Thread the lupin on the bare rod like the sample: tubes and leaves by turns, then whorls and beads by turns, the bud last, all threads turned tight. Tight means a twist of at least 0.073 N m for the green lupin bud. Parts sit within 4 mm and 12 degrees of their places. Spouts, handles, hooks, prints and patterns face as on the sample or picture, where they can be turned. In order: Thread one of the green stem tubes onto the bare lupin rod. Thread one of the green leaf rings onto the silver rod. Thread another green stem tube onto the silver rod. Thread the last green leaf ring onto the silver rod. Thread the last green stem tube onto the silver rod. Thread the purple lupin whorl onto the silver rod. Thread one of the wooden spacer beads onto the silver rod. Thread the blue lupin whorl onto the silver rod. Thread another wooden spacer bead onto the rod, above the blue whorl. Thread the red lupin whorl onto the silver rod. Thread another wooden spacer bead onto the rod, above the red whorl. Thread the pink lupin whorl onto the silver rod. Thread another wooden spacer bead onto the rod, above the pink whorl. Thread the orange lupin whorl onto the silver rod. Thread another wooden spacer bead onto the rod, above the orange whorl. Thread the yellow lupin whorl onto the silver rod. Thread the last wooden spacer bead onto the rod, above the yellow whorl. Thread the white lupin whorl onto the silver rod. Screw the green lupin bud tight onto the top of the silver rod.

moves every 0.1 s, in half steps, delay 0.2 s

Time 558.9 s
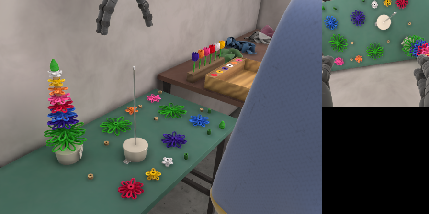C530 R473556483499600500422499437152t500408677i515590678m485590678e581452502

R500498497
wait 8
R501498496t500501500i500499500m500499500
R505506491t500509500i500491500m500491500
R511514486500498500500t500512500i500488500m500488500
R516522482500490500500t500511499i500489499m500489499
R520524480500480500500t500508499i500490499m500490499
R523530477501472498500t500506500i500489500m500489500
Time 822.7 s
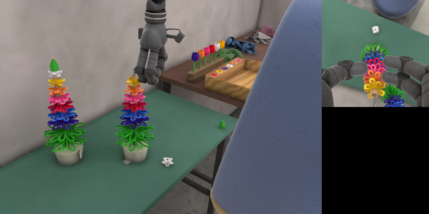C530 R498592448498600500463500407023t500476659i515522661m485522660e576469514

R531598483499504504500e474566528
R524600486500504503500
R519600485500504503500
R515600487501504506500e463580522
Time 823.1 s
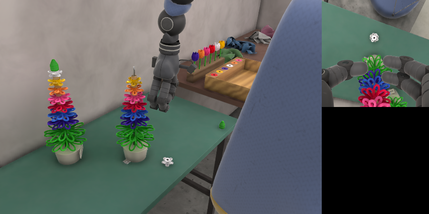C530 R506613445495600500460498408023t500476659i515522661m485522660e572480520

R512600491501504506500e467582520
R507602498501504506500e471588521
R503600502501504506500e475592519
R502590504e481584515
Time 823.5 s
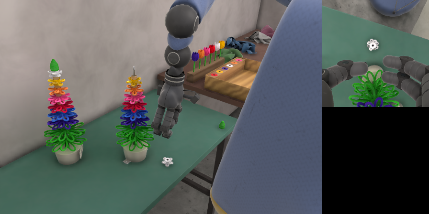C530 R508636443492600500457497410023t500476659i515522661m485522660e562497524

R499576504502502501500
R498554503
R499532502
R500512500
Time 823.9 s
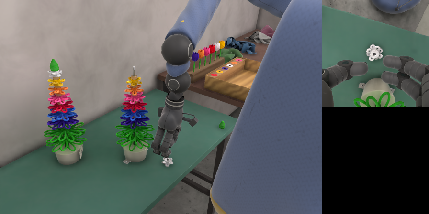C530 R508655444490600501455497411023t500476659i515522661m485522660e557515527

hold
hold
R500498497
hold
hold
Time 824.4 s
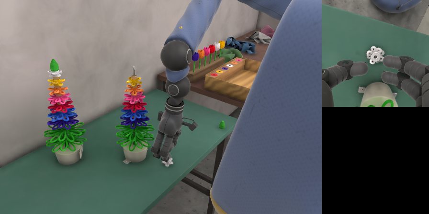C530 R508658445490599501455497411023t500476659i515522661m485522660e556519528

R498510499500498500500
R497520498
R497528498500496500500
R498528499
R500522497e501520506
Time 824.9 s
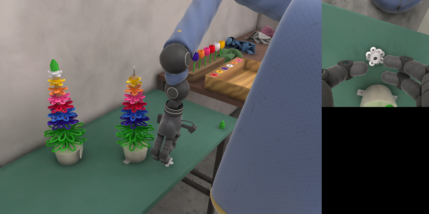C530 R508661445490599501456496410023t500476659i515522661m485522660e555522528

R500514497e500512503
R500506497e502508501
Re505504504
R500498497
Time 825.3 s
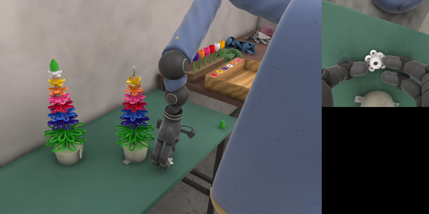C530 R508666445490599501457496410023t500476659i515522661m485522660e554526528

hold
hold
hold
Rt500505500i500494500m500495500
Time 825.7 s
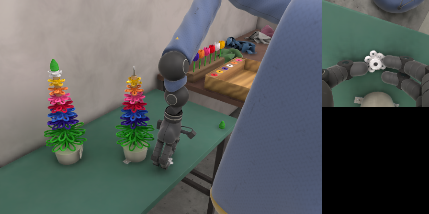C530 R508666445490599501457496410023t500476659i515522661m485522660e554527528

hold
Ri500494500m500495500
Rt500499500i500499499m500495500
Rt500500498i500498498m500500499
Rt500502498i500497498m500500499
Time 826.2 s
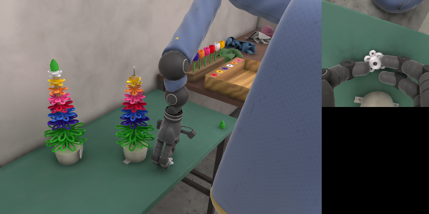C530 R508666445490599501457496410016t500479659i515518661m485517660e554526528

hold
Rt500503499i500496499m500499500
Rt500503499
hold
